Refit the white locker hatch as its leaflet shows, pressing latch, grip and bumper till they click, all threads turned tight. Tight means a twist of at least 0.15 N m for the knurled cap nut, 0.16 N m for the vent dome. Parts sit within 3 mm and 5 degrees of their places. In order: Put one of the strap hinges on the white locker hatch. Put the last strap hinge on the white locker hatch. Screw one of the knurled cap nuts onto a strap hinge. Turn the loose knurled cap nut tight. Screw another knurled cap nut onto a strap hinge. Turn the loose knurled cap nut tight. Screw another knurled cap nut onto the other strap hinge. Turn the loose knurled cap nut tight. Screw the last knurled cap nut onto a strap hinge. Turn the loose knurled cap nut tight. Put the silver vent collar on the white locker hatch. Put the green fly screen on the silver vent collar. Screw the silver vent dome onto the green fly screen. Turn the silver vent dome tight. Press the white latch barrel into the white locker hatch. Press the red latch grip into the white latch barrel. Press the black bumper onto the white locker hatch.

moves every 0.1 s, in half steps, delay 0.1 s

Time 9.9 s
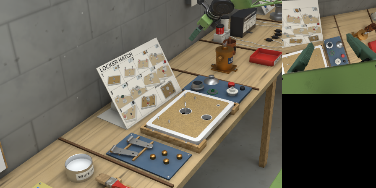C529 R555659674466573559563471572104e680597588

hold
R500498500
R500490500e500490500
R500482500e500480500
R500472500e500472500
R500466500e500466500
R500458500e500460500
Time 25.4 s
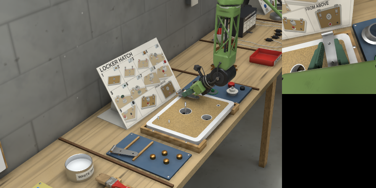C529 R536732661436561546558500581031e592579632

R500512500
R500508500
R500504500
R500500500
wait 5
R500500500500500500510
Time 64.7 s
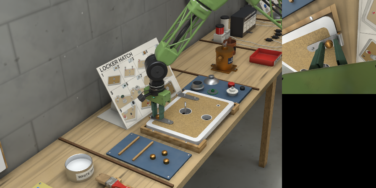C529 R504735613500600499416500554027e584588622

R500500500501416502500
R500500500500418500500
R500500500500418500500
R500500500500418500500
R500500500500418500500
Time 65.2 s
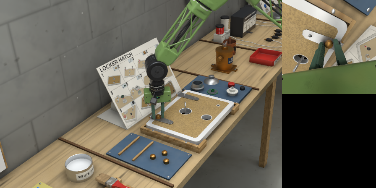C529 R504734613499600499402499480027e584588622

R500500500500416500500
R500500500500416500500
R500500500500418500500
R500500500500418500500
R500500500500418500500
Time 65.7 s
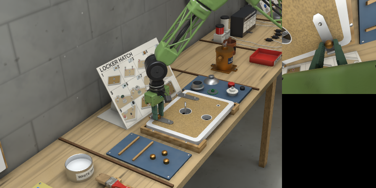C529 R504735613500600499444499417027e584588622

R500500500498418501500
R500502500498416501500
R500498500501416502500
R500498500501418502500
R500500500500418500500
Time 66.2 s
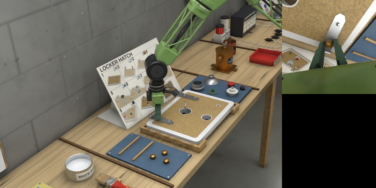C529 R504734613500600499519499402027e584588622

R500502500500418500500
R500500500500418500500
R500500500500418500500
R500500500500416500500
R500500500501416502500
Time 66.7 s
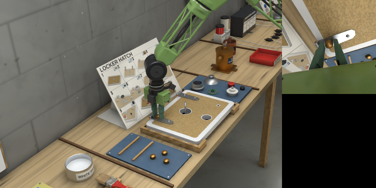C529 R504735613501600499582499443027e584588622

R500500500501418502500
R500500500500418500500
R500500500500418500500
R500500500500418500500
R500500500500418500500
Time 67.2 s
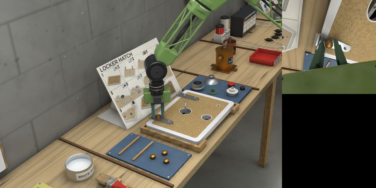C529 R504734613500600500599500517027e584588622

R500500500500424500490
R500500500500454500500
hold
hold
R500500500500508500500
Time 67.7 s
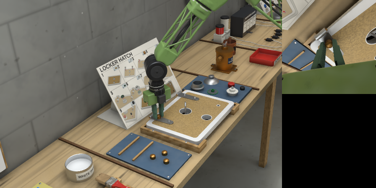C529 R504734613501600500586500550021e584588622

R500500500500538500495
R500500500500568500500
R500500500500582500500
R500500500500584500500
R500500500500582500500
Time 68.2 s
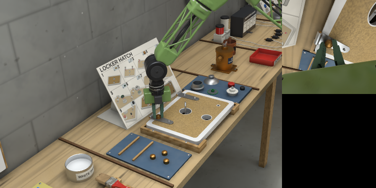C529 R504734613500600500600500494021e584588622

R500500500500582500500
R500500500500582500500
R500500500500582500500
R500500500499584498500
R500500500499584498500
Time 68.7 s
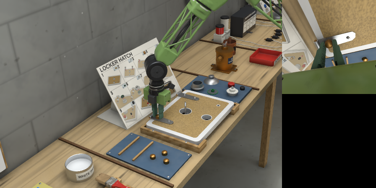C529 R504734613500600499568499426021e584588622

R500500500500582500500
R500500500500582500500
R500500500500582500500
R500500500500582500500
R500502500499584498500
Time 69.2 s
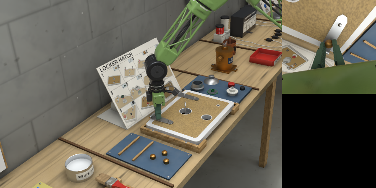C529 R504735613500600499497499400021e584588622

R502502499499584498500
R500502500500582500500
R500502500500582500500
R500502500500584500500
R500502500499584498500
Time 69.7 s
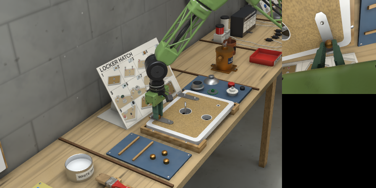C529 R504735613499600499427499431021e584588622

R502502499499582498500
R500502500500582500500
R500502500500582500500
R500502500500582500500
R499502498500584500500
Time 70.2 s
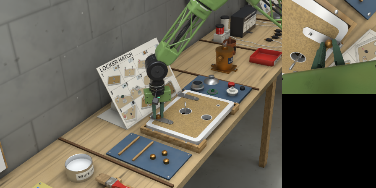C529 R504735613499600499400499501021e584588622

R499502498499584498500
R500502500499582498500
R500502500500582500500
R500502500500582500500
R499502498500584500500
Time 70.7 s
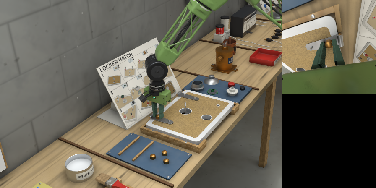C529 R504735613499600499429500571021e584588622

R499502498500584500500
R500502500500572500510
R500502500500540500507
R500500500499514498500
hold
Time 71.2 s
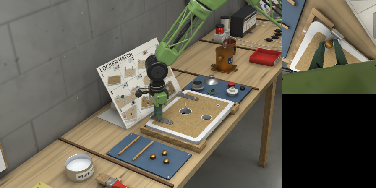C529 R504735613500600499472500596028e584588622

hold
hold
R500500500501466502500
R500500500501432502500
R499500498500420500500
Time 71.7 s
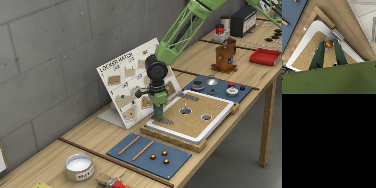C529 R504735613499600500450500586028e584588622

R500502500500420500500
R500502500500420500500
R500500500500420500500
R500500500500420500500
R500500500500420500500
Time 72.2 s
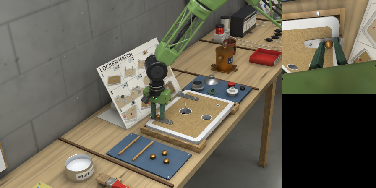C529 R504735613500600499404500529028e584588622

R500498500500420500500
R500500500500420500500
R500500500498420501500
R500500500498420501500
R500500500501420502500
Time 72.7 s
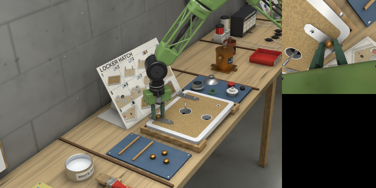C529 R504735613500600499410499456028e584588623

R500500500501420502500
R500500500500420500500
R500500500500418500500
R500500500500416500500
R500500500500416500500
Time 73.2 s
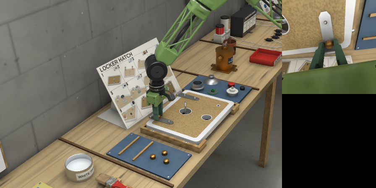C529 R504735613500600499466499406028e584588622

R500500500500418500500
R500500500500418500500
R500500500500418500500
R500500500501418502500
R500500500501416502500
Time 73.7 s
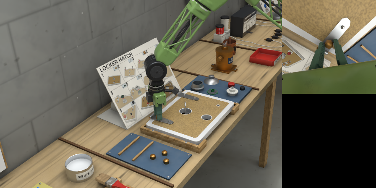C529 R504735613500600499541499409028e584588622

R500500500500416500500
R500502500500418500500
R500500500500418500500
R500498500500416500500
R500500500500416500500
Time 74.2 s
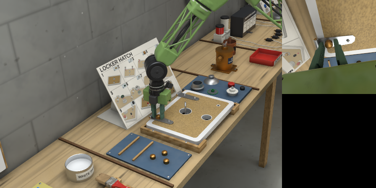C529 R504735613501600500594499465028e584588622

R500500500498418501500
R500500500498418501500
R499500503500418500500
R500500500501416502500
R500500500501416502500
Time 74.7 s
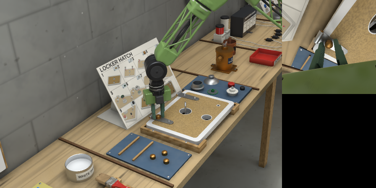C529 R504735613500600500591500541028e584588622

R500500500500418500500
R500500500500418500500
R500500500500416500500
R500500500500424500472
R500502500500456500500
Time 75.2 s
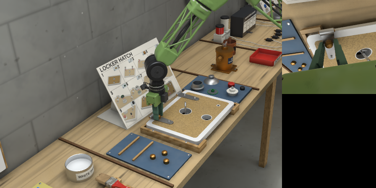C529 R504735613500600500538500592026e584588622

R500500500500486500500
hold
hold
hold
hold
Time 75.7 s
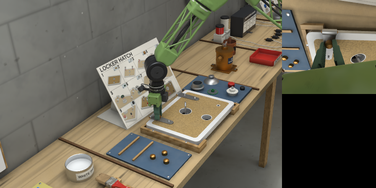C529 R504735613500600500533500595020e584588622

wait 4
R500496500
hold
hold
R500496500500534500500
R500496500500568500500
R500496500500582500500
R500496500500584500500
R500496500500584500500
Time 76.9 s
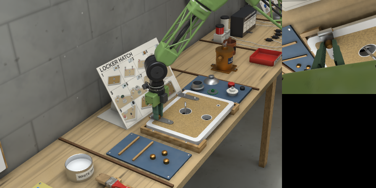C529 R504735613500600500573500569020e584588622

R500496500500582500500
R500496500500582500500
R500496500500584500500
R500496500499584498500
R500496500499582498500
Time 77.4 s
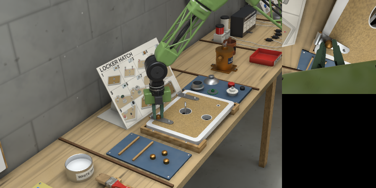C529 R504735613500600500600500498020e584588622

R500496500500582500500
R500496500500584500500
R500496500499584498500
R500496500499582498500
R500496500499582498500
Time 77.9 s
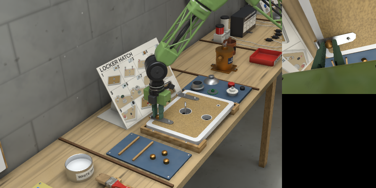C529 R504735613500600499570499428020e584588622

R500496500500582500500
R500496500500584500500
R500496500499584498500
R500496500499582498500
R500496500499582498500
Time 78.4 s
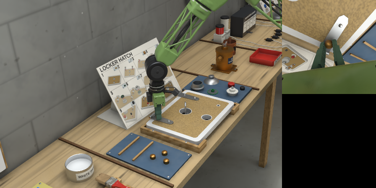C529 R504735613500600499499499400020e584588622

R500496500500584500500
R500496500500584500500
R500496500500582500500
R500498500500580500500
R500498500500580500500
